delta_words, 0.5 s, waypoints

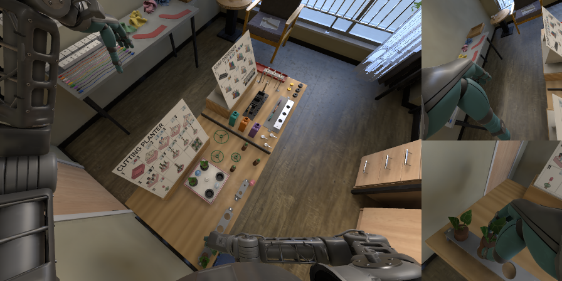R 13 799 -181, -10 96 -28, -94 0 35, 26, tips 15 24 124, 24 65 125, 6 66 125, -10 41 61. L -270 294 421, 0 100 0, -1 0 -100, 96, tips 15 12 123, 21 -106 124, 4 -106 125, -13 -107 122. Base. Head -10 66. Camera 894, 0 91 41, 100 0 0

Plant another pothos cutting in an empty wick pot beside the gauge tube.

R left 7 up 35 away 77 tipaway 0 close 15t501512498i499494498m500495498r500501495 L right 0 E501500
